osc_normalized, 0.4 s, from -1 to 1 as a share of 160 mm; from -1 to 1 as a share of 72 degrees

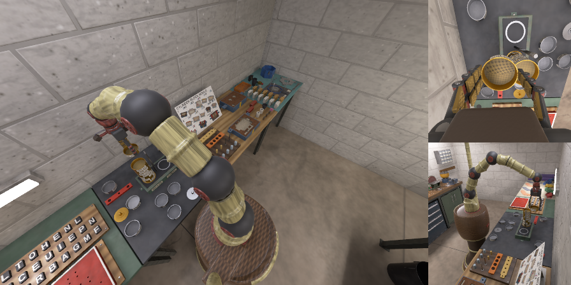R 699 76 295, 0 0 -100, -100 0 0, 78. Base. Camera 30 135 960, 39 -48 -79, -77 -64 1

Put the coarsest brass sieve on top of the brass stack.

[-0.365, 0.124, -0.035, 0.000, 0.000, 0.000, -0.04, 0.000, 0.000, 0.000]
